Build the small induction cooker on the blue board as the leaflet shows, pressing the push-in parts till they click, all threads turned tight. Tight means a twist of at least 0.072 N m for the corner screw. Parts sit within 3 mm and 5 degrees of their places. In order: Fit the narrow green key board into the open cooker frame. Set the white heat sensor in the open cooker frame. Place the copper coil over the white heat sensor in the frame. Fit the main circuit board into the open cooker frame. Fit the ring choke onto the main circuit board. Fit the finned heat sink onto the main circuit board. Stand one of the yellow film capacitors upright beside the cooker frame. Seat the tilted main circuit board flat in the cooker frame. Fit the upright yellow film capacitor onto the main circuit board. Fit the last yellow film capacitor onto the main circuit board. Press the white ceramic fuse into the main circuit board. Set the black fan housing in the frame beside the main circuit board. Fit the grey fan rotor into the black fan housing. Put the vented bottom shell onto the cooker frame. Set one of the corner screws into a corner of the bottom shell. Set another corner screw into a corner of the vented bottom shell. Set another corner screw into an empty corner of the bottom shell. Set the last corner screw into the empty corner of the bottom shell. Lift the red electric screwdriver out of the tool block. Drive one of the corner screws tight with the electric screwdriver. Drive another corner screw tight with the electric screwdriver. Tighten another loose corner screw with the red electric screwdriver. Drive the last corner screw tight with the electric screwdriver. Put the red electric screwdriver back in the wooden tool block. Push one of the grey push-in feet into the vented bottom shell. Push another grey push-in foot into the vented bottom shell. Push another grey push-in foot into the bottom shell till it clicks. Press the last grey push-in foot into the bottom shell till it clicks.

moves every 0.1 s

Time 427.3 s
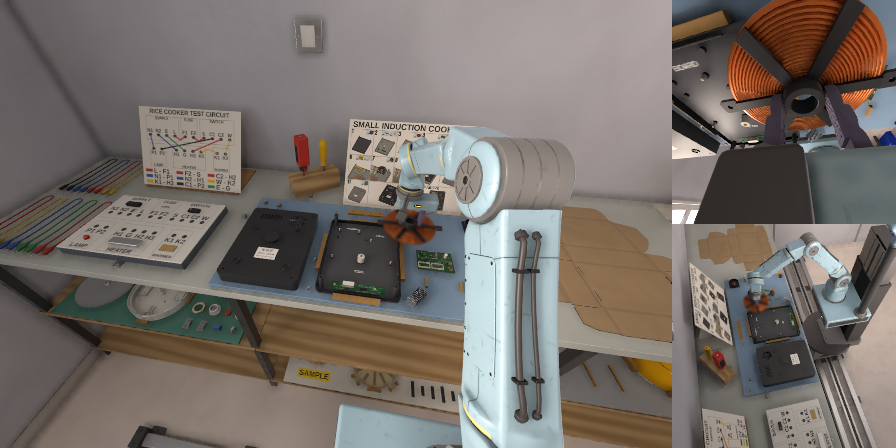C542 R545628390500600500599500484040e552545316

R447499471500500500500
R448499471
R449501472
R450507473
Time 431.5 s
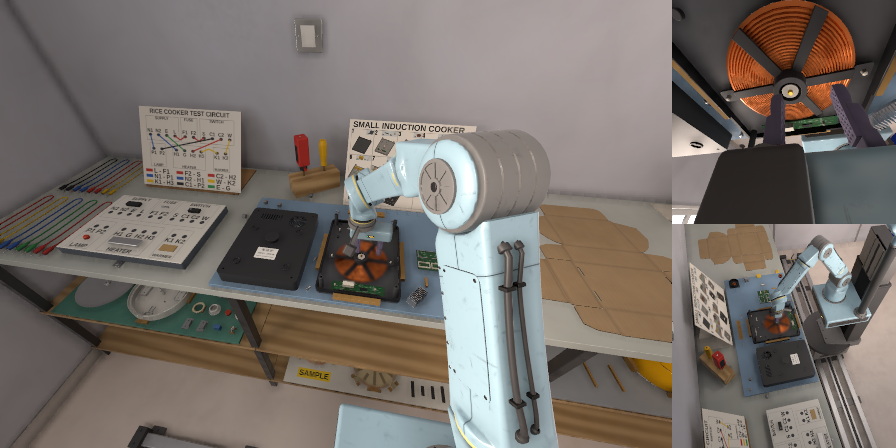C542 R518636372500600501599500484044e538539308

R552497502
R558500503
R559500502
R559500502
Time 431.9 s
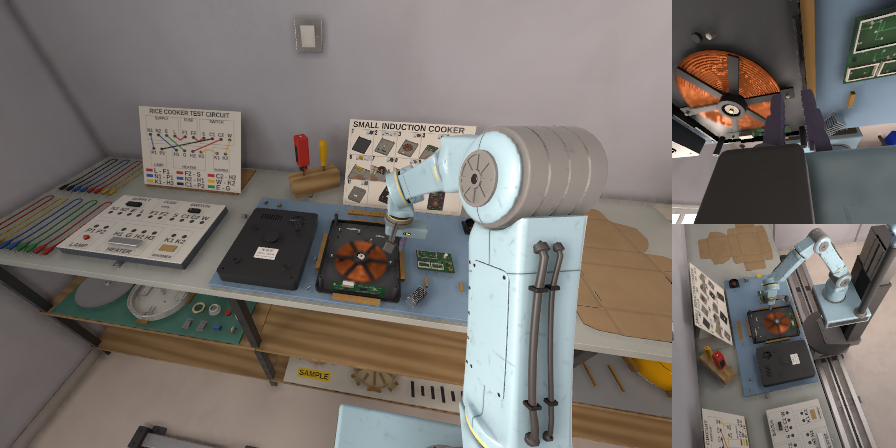C542 R542635373500600501599500484018e549538307

R559500502
R558501503
R555501503
R544505502
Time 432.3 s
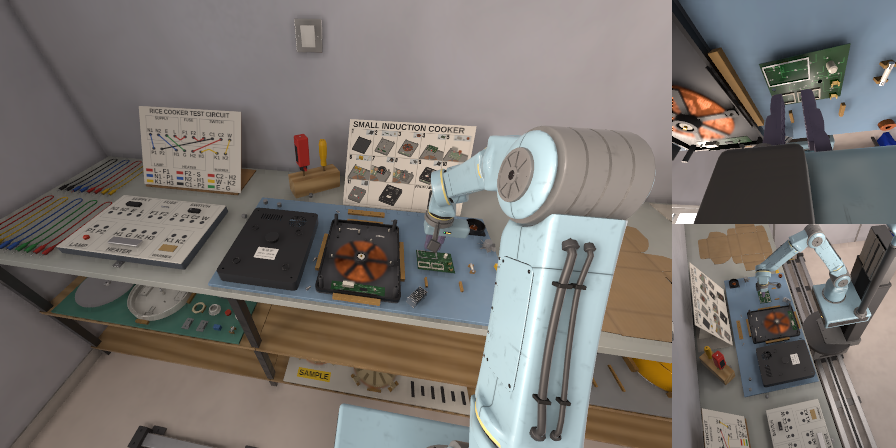C542 R568636375500600501599500484018e560539307

R530508501
R515507501
hold
hold
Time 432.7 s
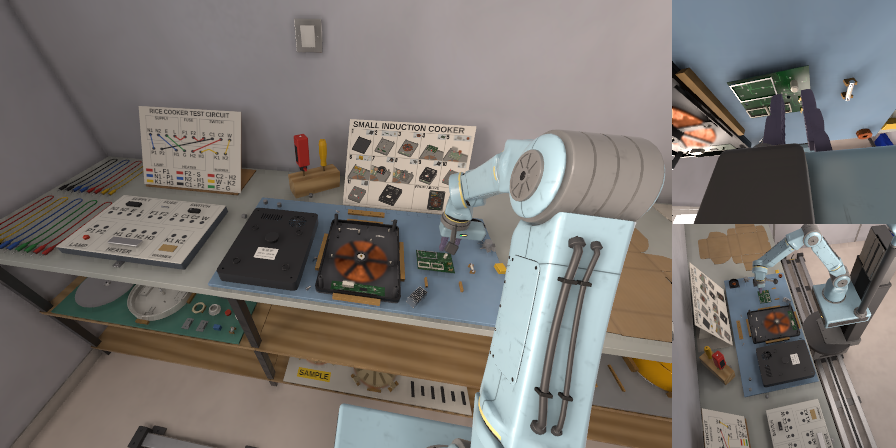C542 R576638375500600501599500484018e564540309

hold
hold
R503507499
R505514498
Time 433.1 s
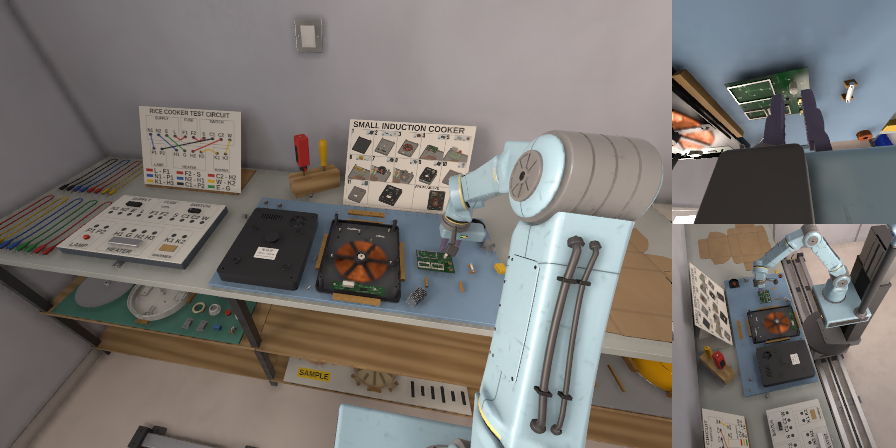C542 R577640375500600501599500484018e564541309

R504516498
R501514499500500500482
R501508500
R502502500
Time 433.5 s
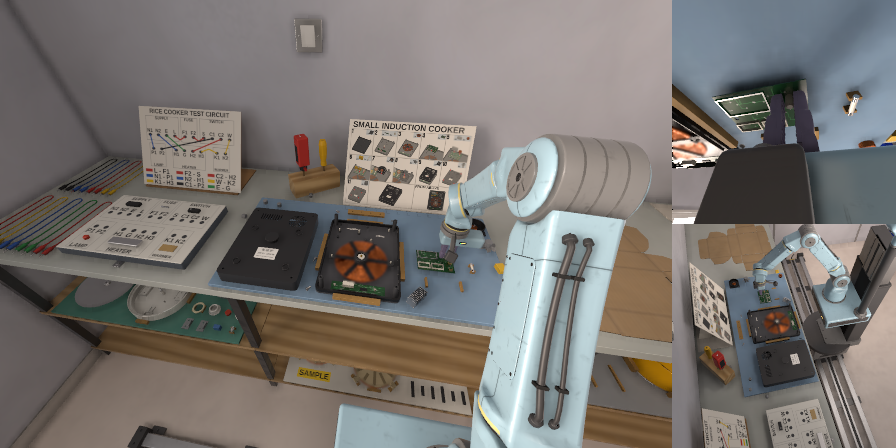C542 R578645374500600501599500484009e566543312

hold
hold
R500500500
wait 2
R500497500
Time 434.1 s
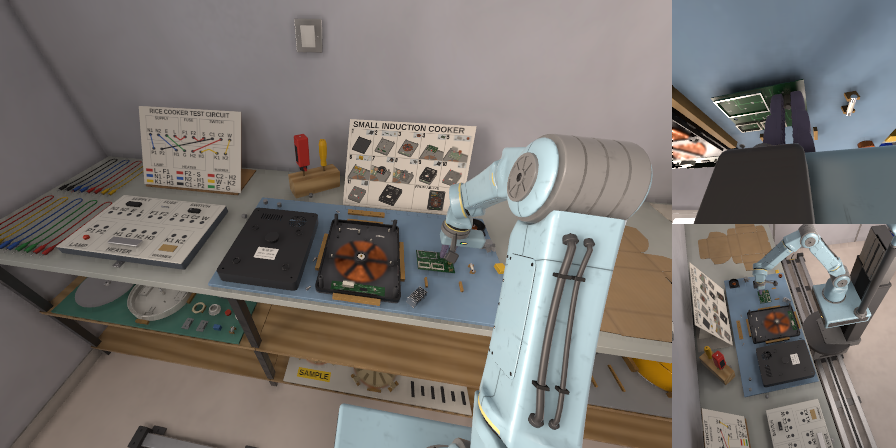C542 R578645374500600501599500484008e566543312

R499492501
R492483504
R481477509
R465483518
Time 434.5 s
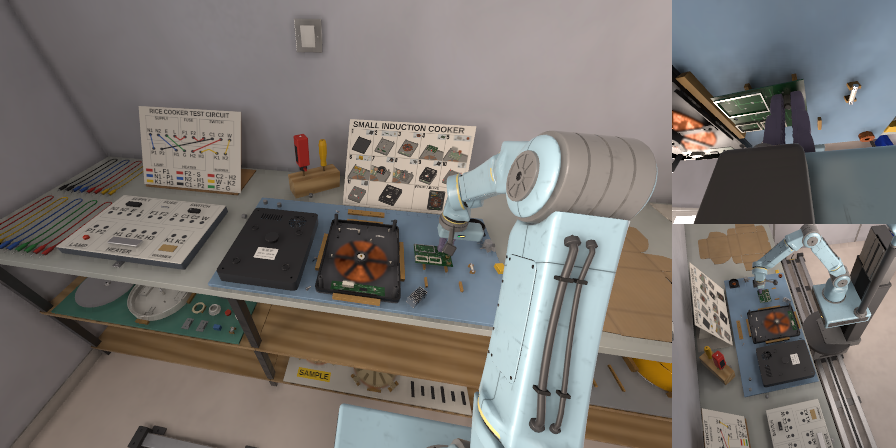C542 R574638376500600501599500484008e563541310

R452494526
R445500529
R446500528500501500500
R446500529
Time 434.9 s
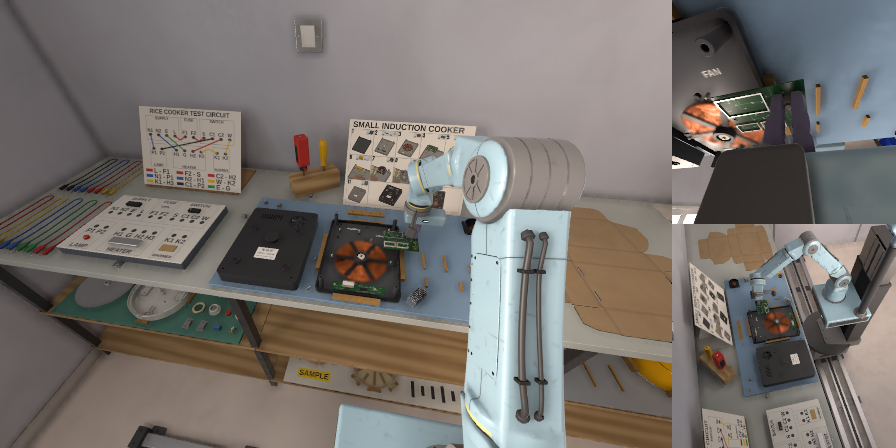C542 R552637388500600501599500483008e553545317

R445500529
R446500528
R449501527
R460507521
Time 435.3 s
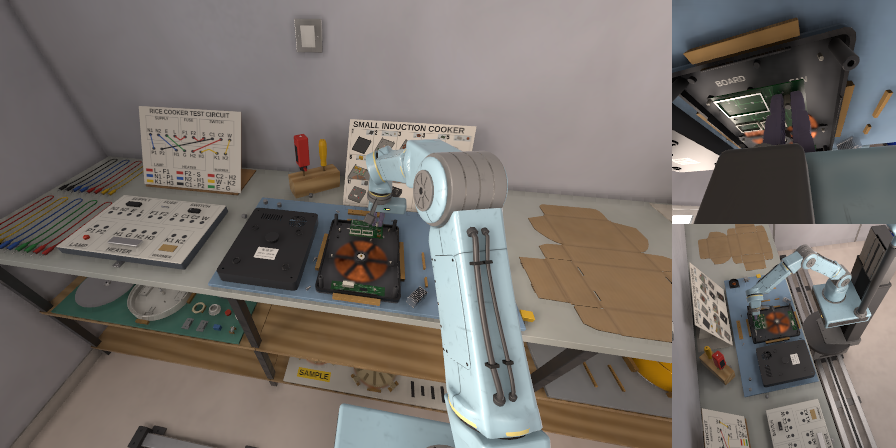C542 R528637401500600500599500483008e541555326

R475511513
R489507507
R496503502
hold
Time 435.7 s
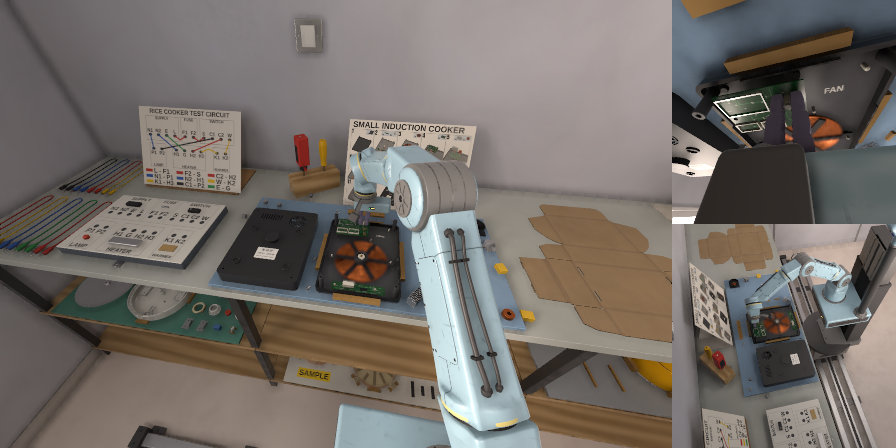C542 R521640404500600501599500483008e537560330

hold
hold
R501502500
R501504501
R500505501
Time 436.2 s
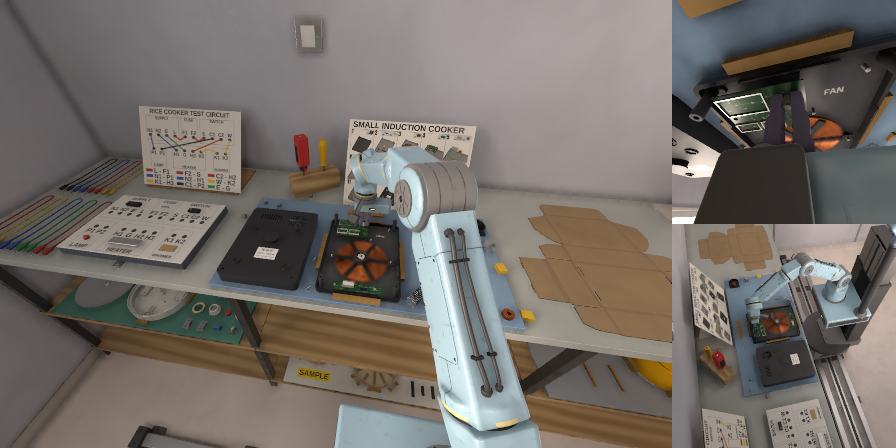C542 R521641404500600501598500483008e537560330

R500505500
R500505500
R500505500
R500505500
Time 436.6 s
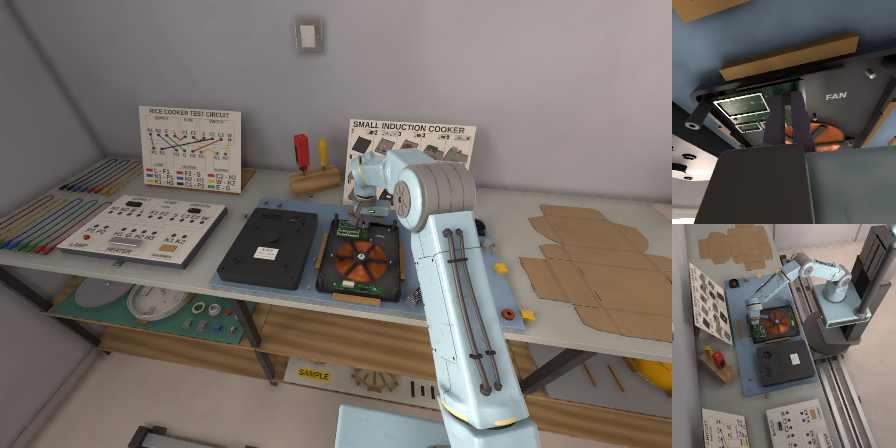C542 R521643404500600501598500483008e537561330

R500504500
R500505500
R500505500
R500500500
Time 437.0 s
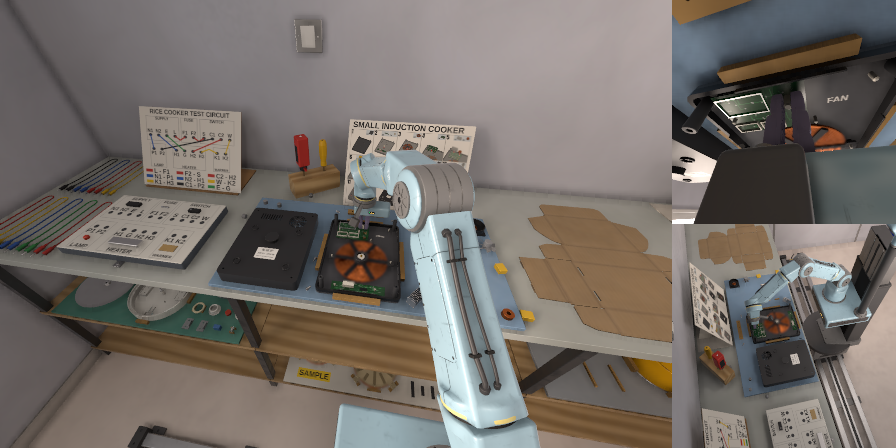C542 R521644405500600501599500483008e537561331

hold
hold
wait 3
R500500500500500500510
R500500500500500500507
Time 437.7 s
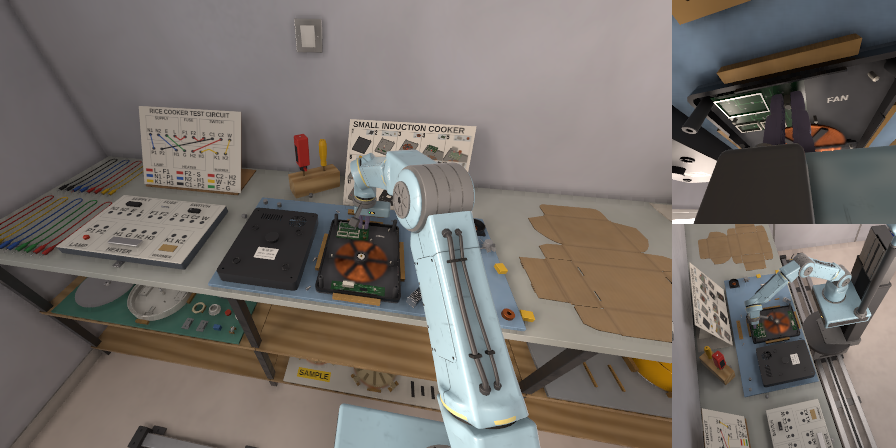C542 R521644405500600501599500483008e537561331

hold
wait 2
R500500500
R499500500
R499493500
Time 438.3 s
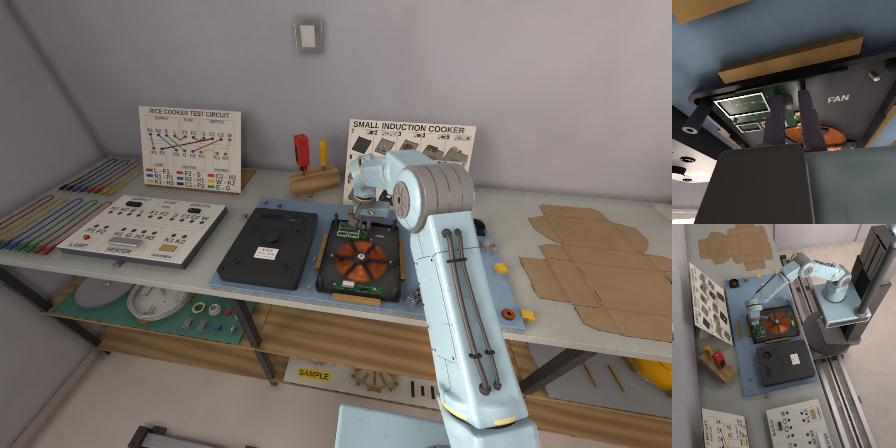C542 R521644404500600501598500483015e537561331

R500486500
R508484492
R519487482500500500520
R531492470
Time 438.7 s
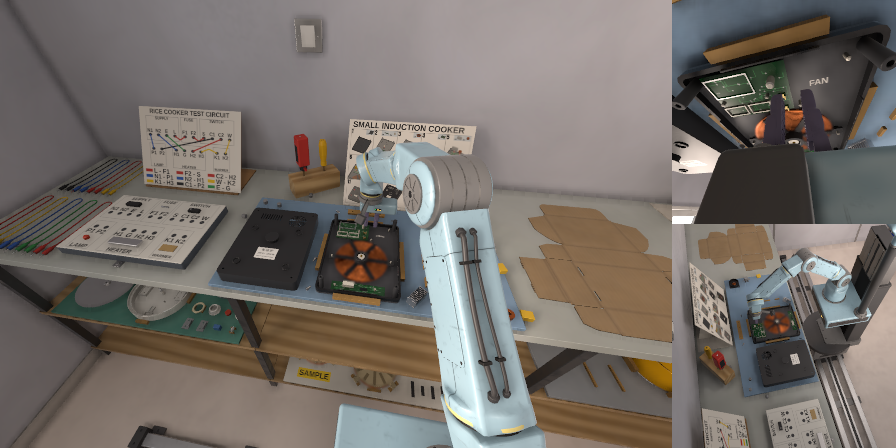C542 R526638399500600501599500483022e539556326

R540497462
R543500459
R544500458
R544500457
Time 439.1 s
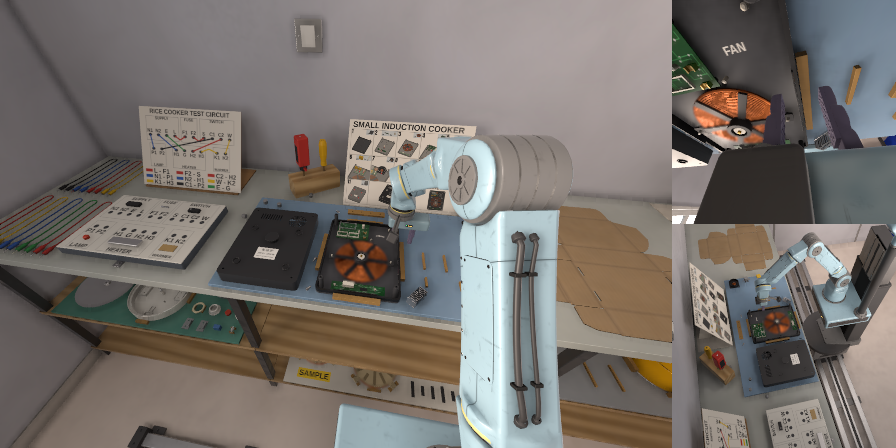C542 R545638381500600501598500483035e549543314

R544500457
R544500458
R545500458
R544500458
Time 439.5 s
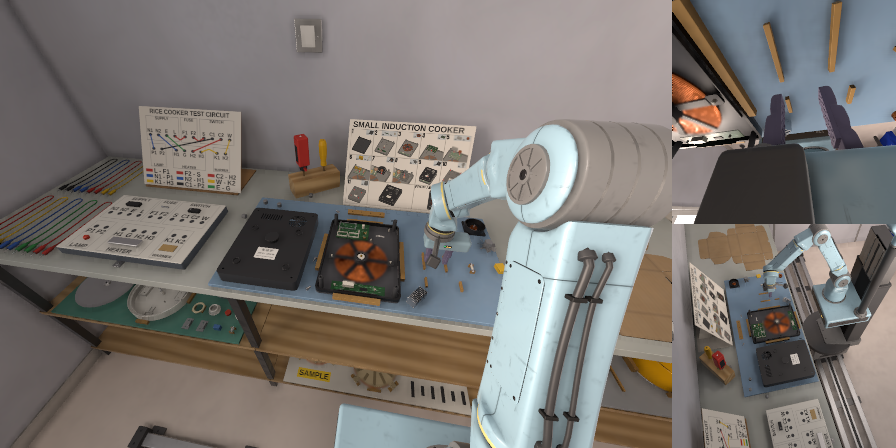C542 R565638362500600501599500483035e557535301

R543500458
R543500458
R544501458
R544501459500501500500
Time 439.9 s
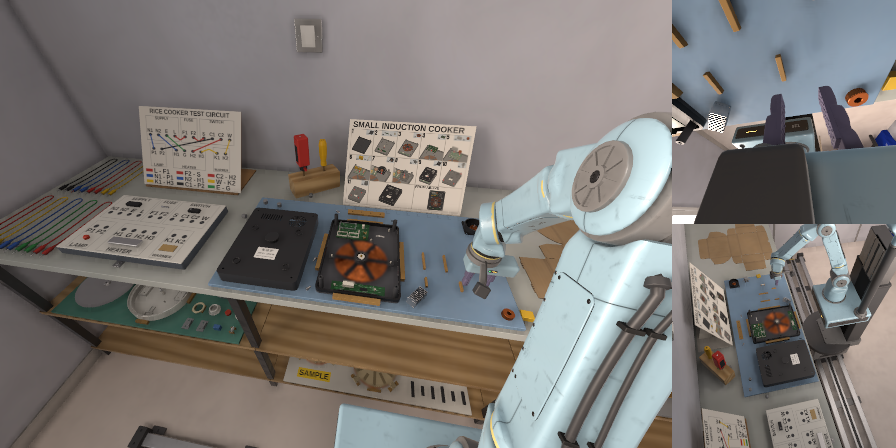C542 R584638343500600501598500483035e564530290

R543501459
R534505468
R523510477
R512509489
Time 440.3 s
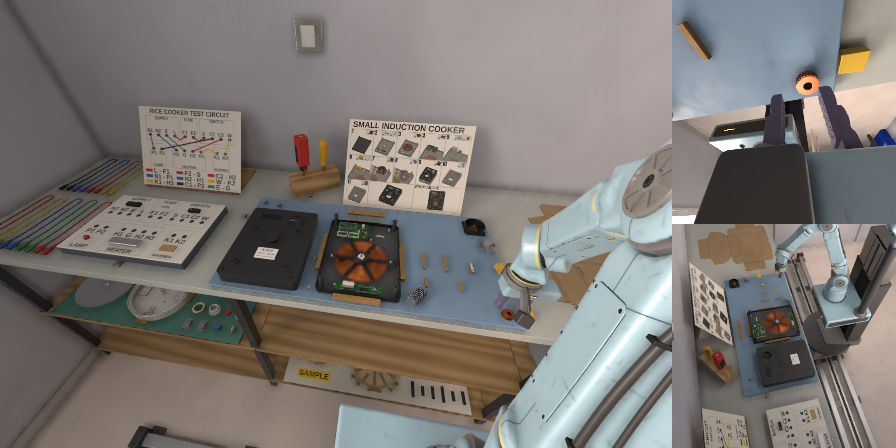C542 R597641331500600501598500482035e569528284

R504504496
hold
hold
R503506500499499501500
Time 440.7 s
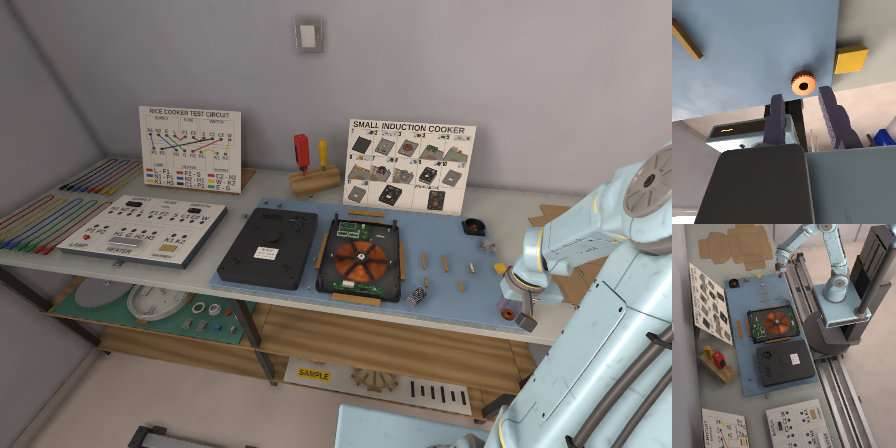C542 R598642331500600501598500482035e570529284

R506512499499498501500
R505514499
R501512499500499500482
R501507500
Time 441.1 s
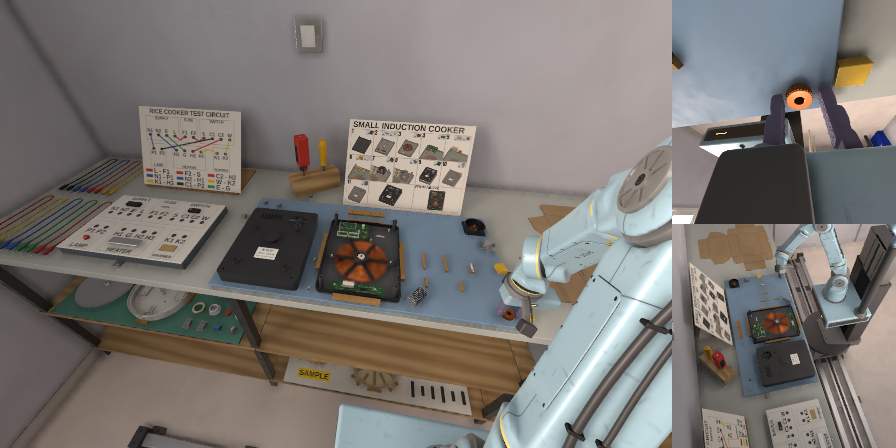C542 R600647330499600500599501485033e574531288

R502502500
R502500500
hold
hold
hold
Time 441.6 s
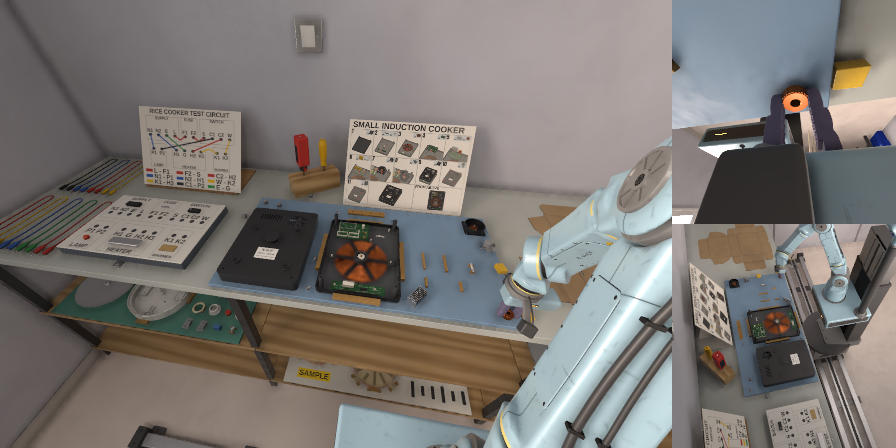C542 R600647330499600500599501484023e574531289

R498485501500500500490
R494473505
R480475517
R466485531
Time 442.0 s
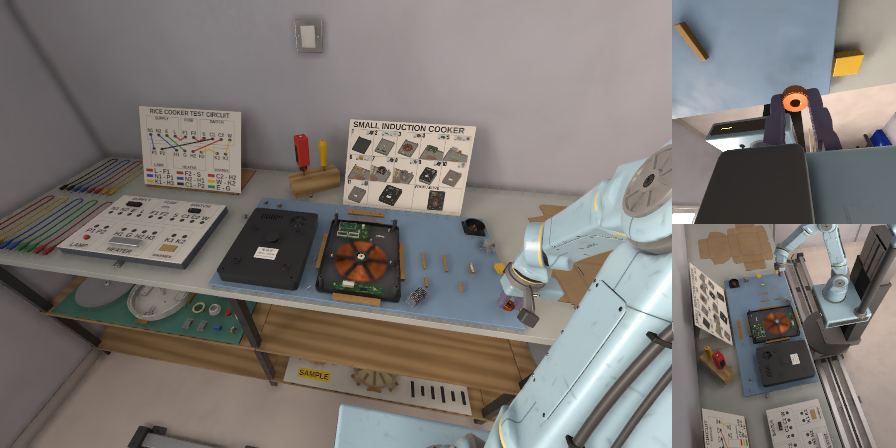C542 R596639334499600500599501484023e569529285

R458493539
R456498540
R456501540500500500500
R457500539
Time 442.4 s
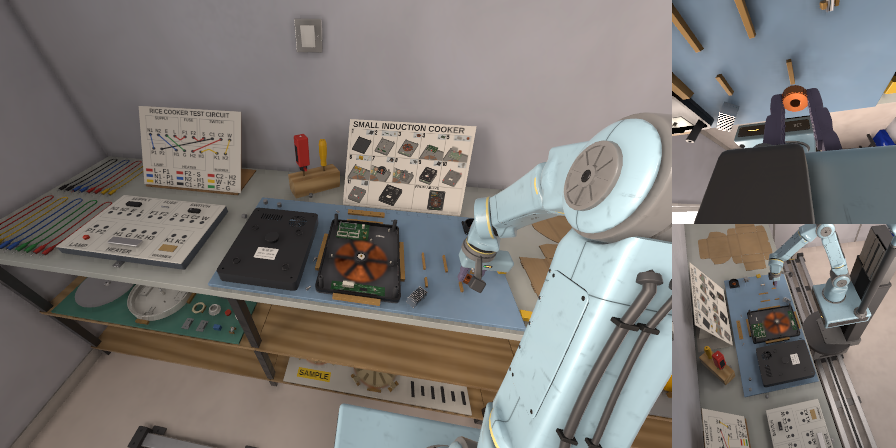C542 R577637351500600500599500484023e563531293

R457500540
R456500540
R456500539
R457500539
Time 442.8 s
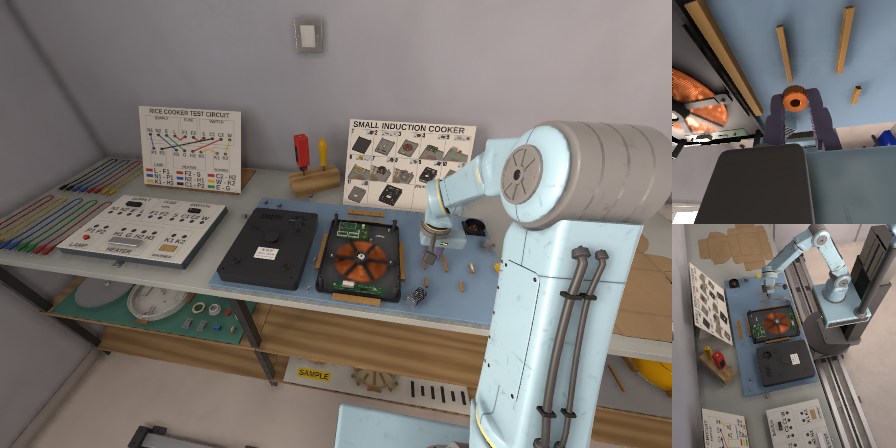C542 R558637368499600500599500484023e556536304

R457500540
R457500539
R457500539
R457501539
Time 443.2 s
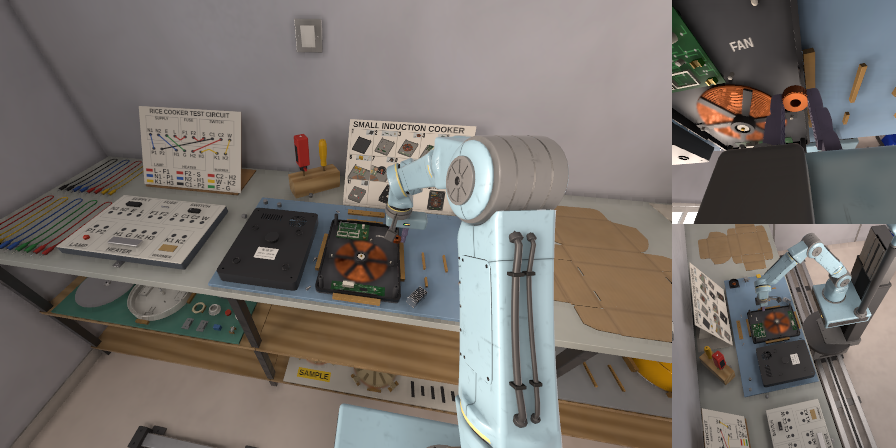C542 R539637386499600500599501484023e547545316

R458501539
R460501537
R467503529
R478505520
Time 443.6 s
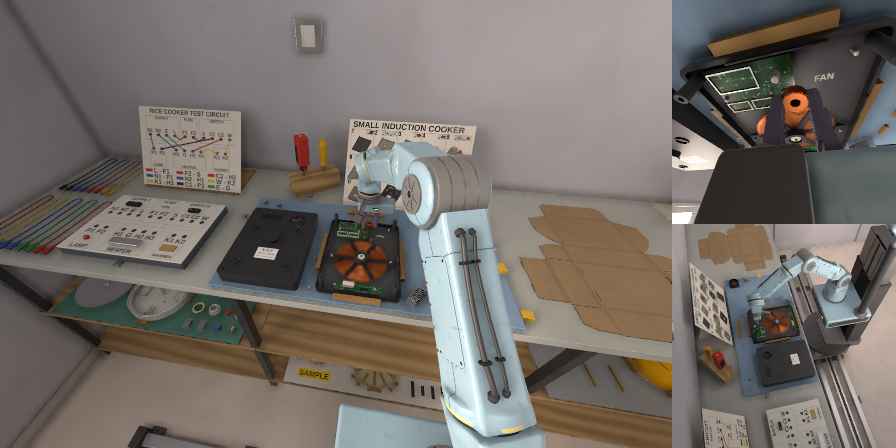C542 R521638401499600499599501484023e538557327

R489503510501500500500
hold
R500500500
hold
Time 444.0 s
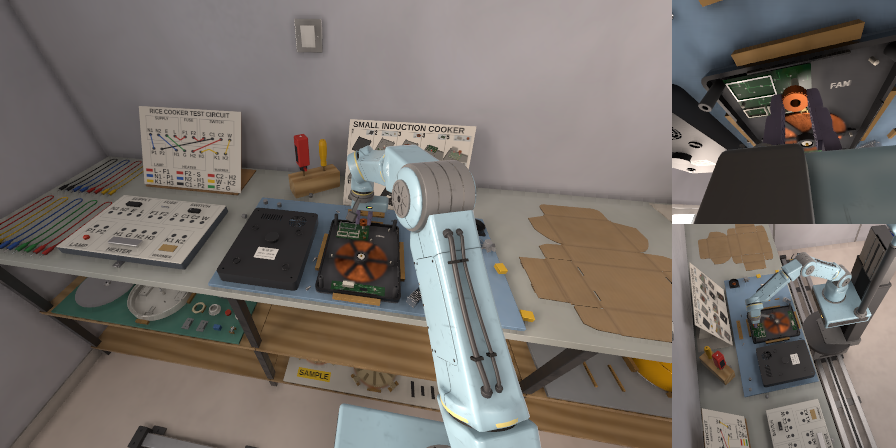C542 R519639404499600500599501484023e536559329

hold
hold
R501501501
R502503502
R502504502
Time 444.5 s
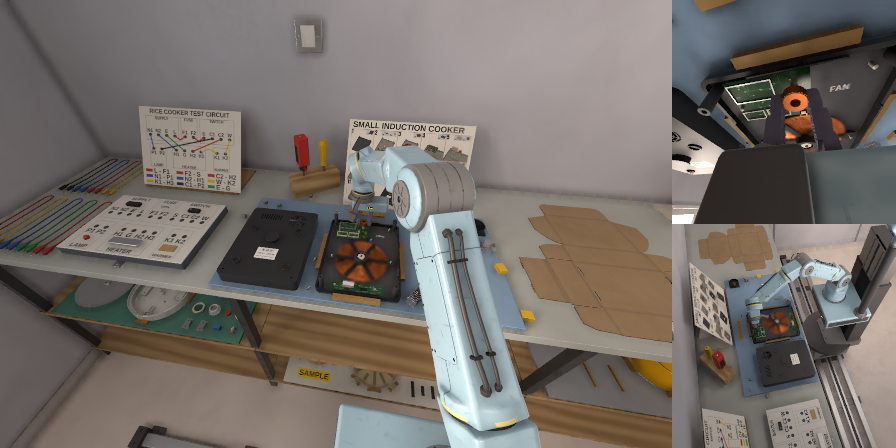C542 R519640404499600500599501484023e536560330

R501504501
R500505500
R500505500
R500505500
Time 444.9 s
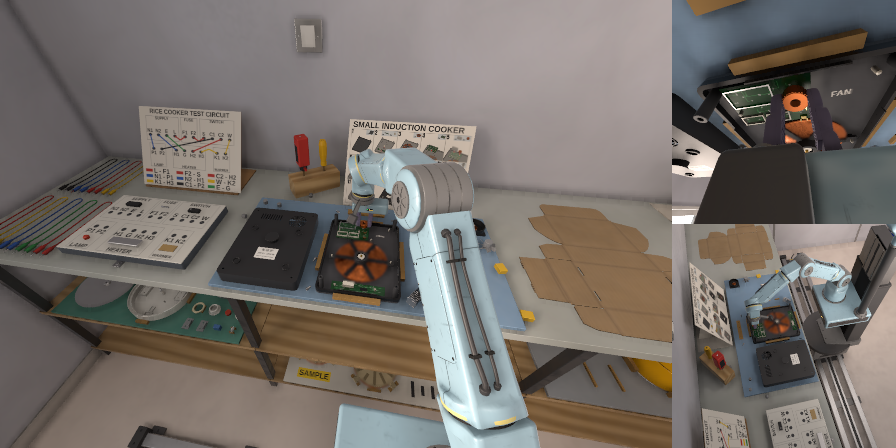C542 R519642405499600500599501484023e536561330

R500505500
R500505500
R500505500
R500505500
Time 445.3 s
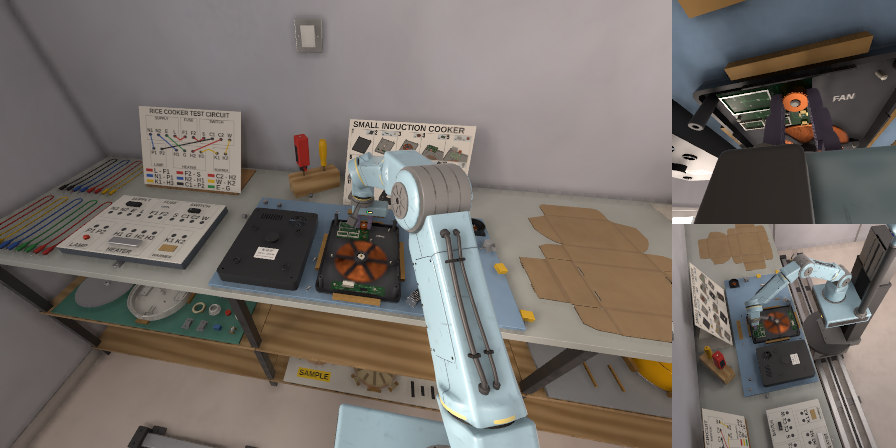C542 R519644405499600500599501484023e536562331

R500505500
R500506500
R500500500
hold
hold
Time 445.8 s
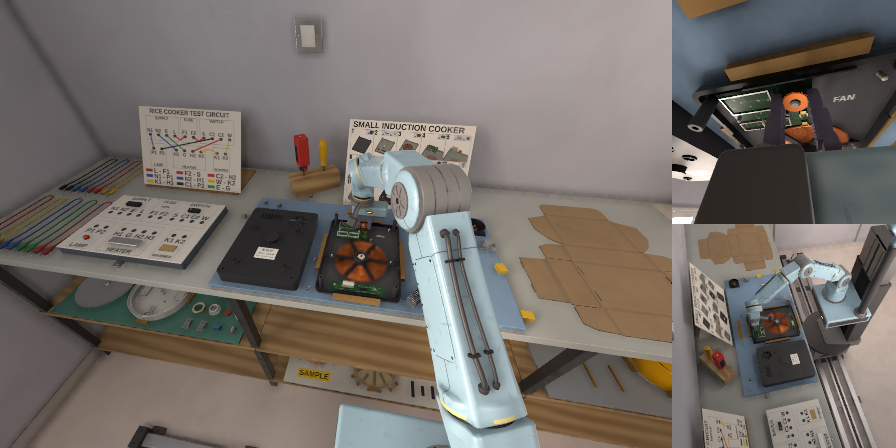C542 R519644405499600500599501484023e536562331

hold
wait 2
R500500500500500500510
R500500500500500500507
hold
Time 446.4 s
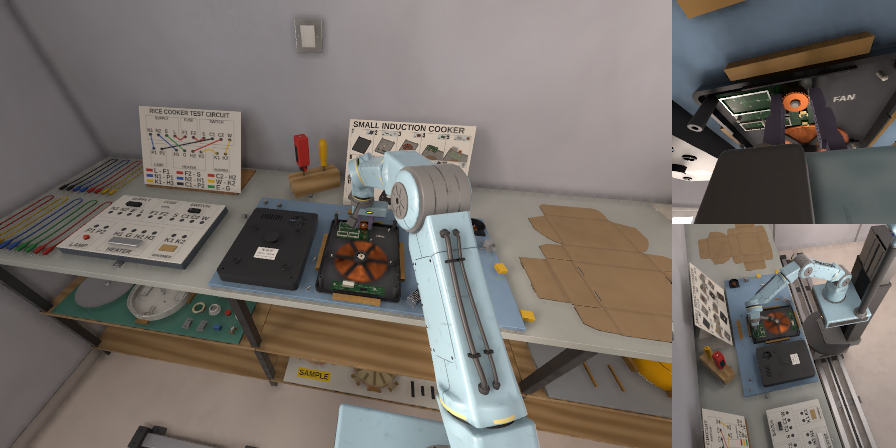C542 R519644405499600500599501484030e536562331

hold
hold
R499500500
R499497500
R499490500
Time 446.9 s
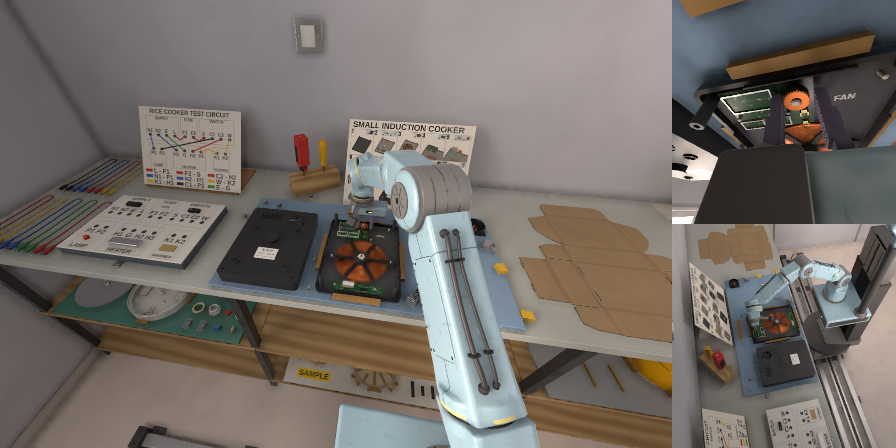C542 R519643405499600500599501484030e536562331

R501481498500499500500
R503474491500496500500
R508474480500492500528
R514484464500486500500
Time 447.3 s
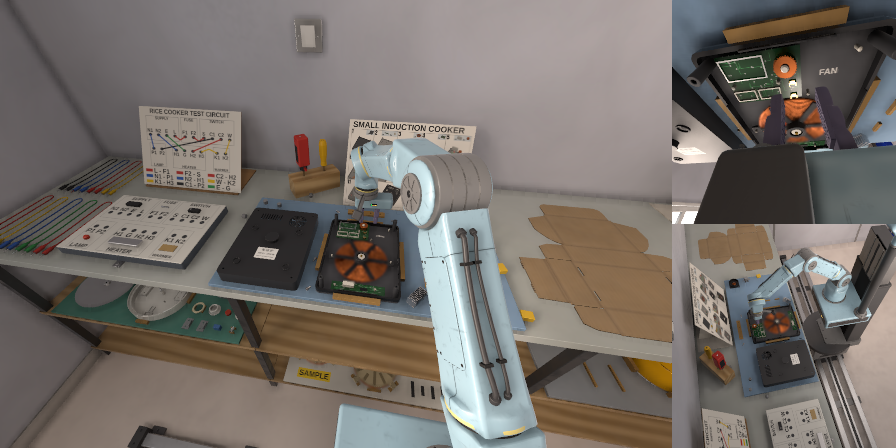C542 R521633398499600501600501493036e538555325

R519494452499481500500
R520498445499479500500
R521500443500478500500
R522500443500478500500
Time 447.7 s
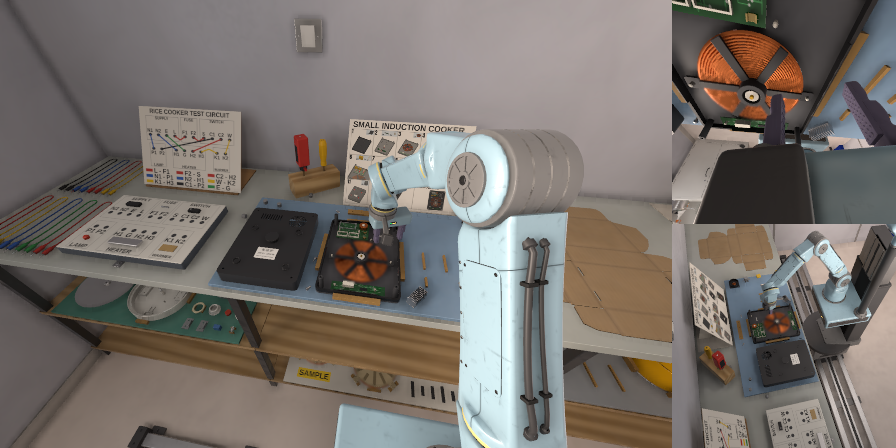C542 R530632374499600500597501526058e546539309

R522499442500477500500
R521499443499478500500
R522500443499478500500
R522501443500478500500
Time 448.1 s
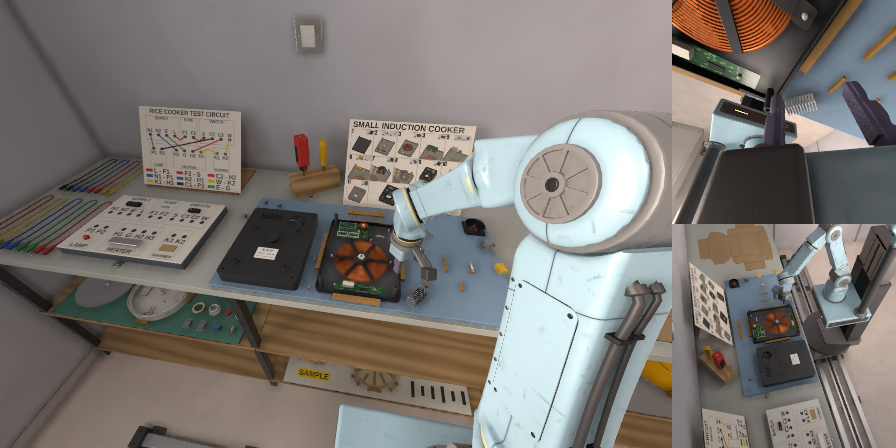C542 R540632349499600500582500557058e552529290

R519503448500480500500
R514511462499485500500
R508517479499491500500
R504512492
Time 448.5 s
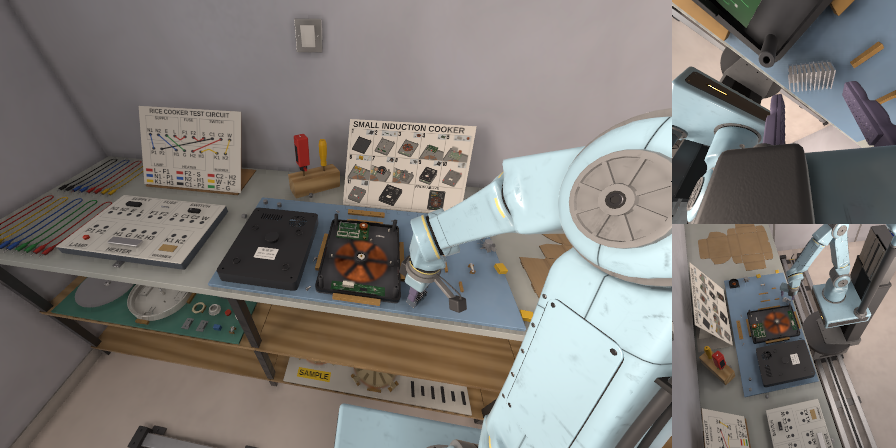C542 R545637335500600500569500572058e553525281

hold
hold
hold
hold
R501508502500505500500
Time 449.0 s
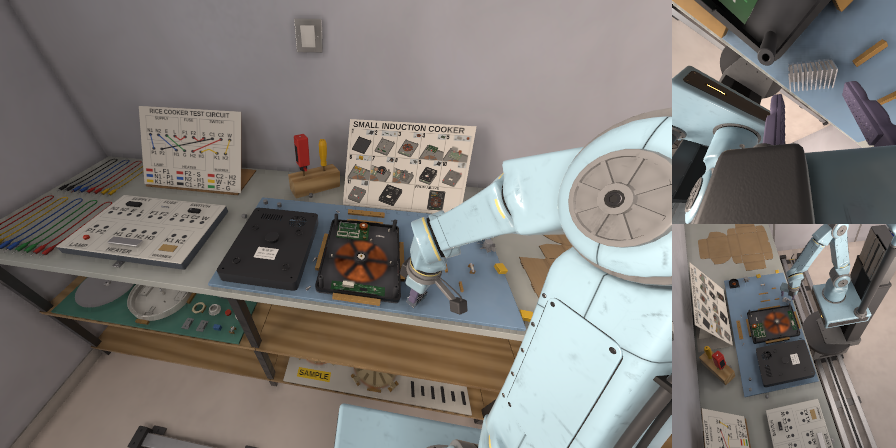C542 R545638335500600500570500571058e554525281

R502515503500510499500
R502516503500507499500
R501513501501503500483
R501508501
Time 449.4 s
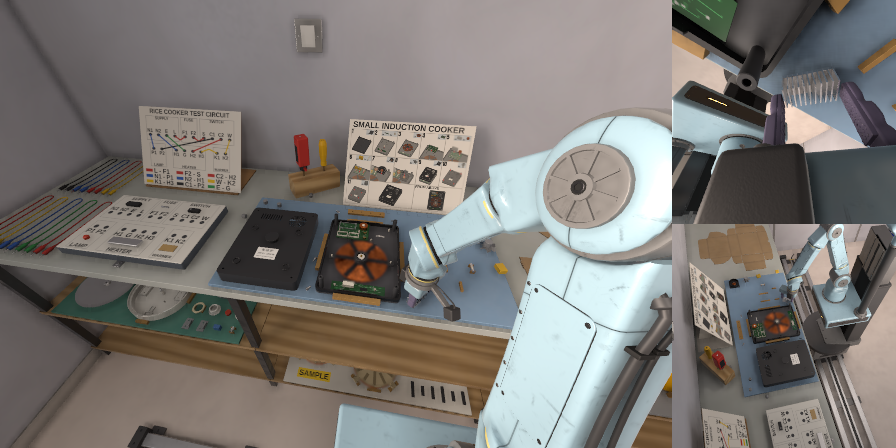C542 R546644335500600500577500564051e554528287

R501503501
R501500501
hold
hold
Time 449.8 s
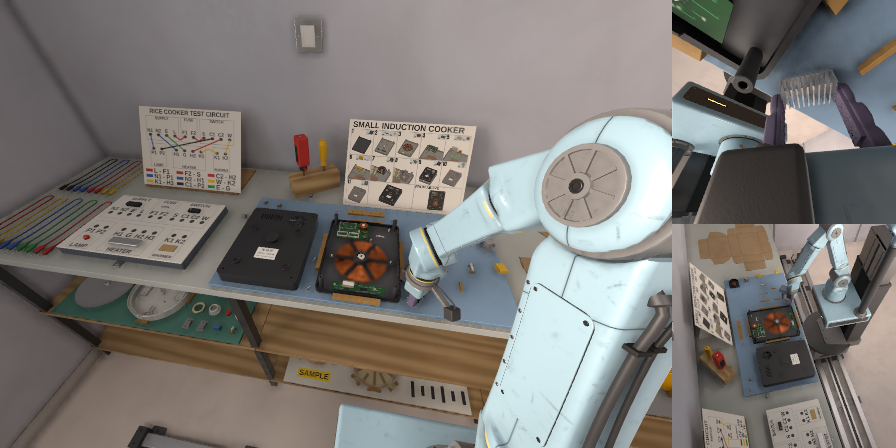C542 R546644336500600500577500564049e554528288

R500500501500500500490
hold
hold
hold
hold
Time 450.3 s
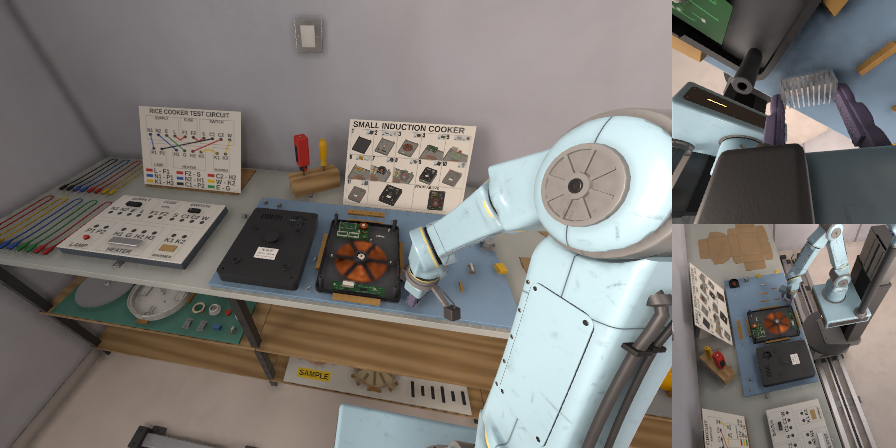C542 R547644336500600500577500564049e554528288

R500485501
R497470505500501500500
R487470519500507500500
R477479537499513500500
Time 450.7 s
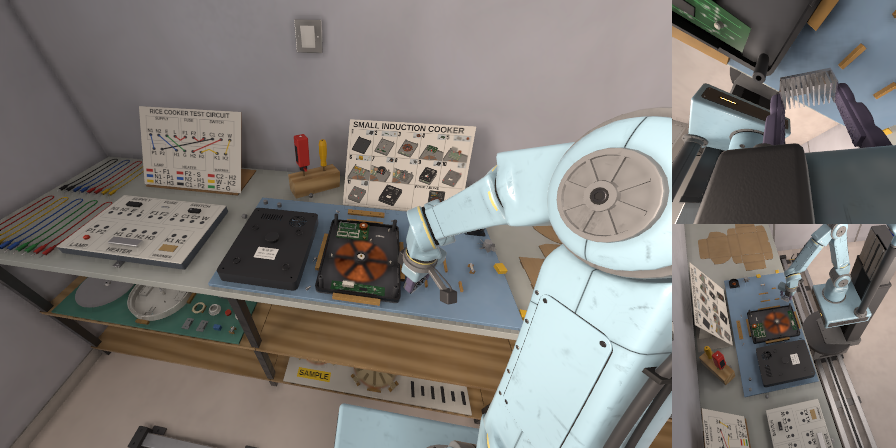C542 R543634342500600500581500558049e553526283

R471489548499517500500
R468496551500518500500
R467500552501518500500
R467501552501518500500
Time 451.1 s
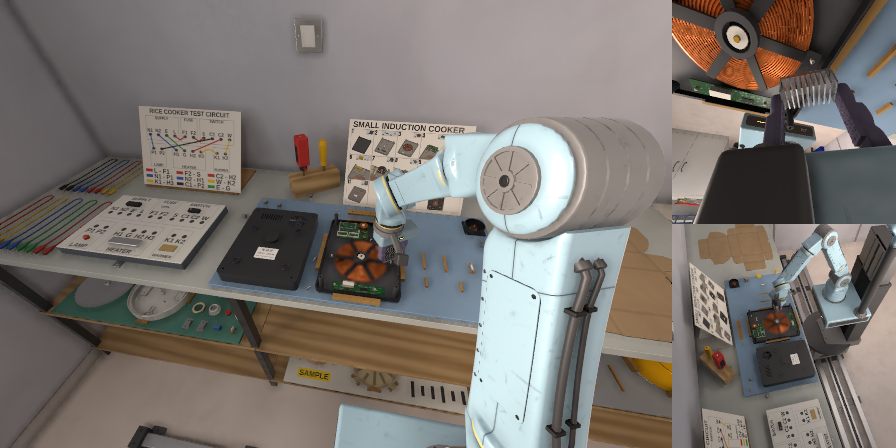C542 R529632364500600500594500534049e548533298

R468501552500518500500
R467501552500519500500
R467500552501519500500
R468500551501518500500
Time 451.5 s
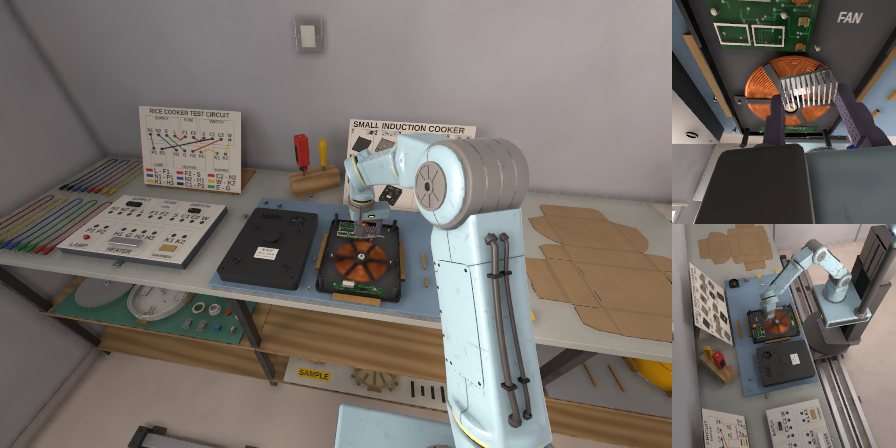C542 R514632387500600500600500506049e539545315

R469502550500517500500
R471503546501516500500
R479510534501512500500
R487519521501507500500
